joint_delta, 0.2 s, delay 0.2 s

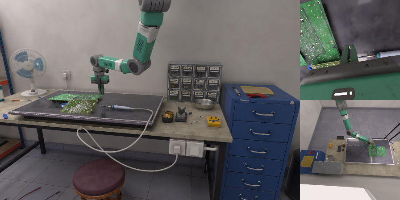R joints 7 29 -41 72 13 -92 63, 519 165 853, 9 -5 -99, -51 -86 0, 4. Torso joints 307. Base. Camera -854 362 1236, 88 -35 -31, -37 -93 0

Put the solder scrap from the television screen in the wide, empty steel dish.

R613414510613442465434496 B500500500
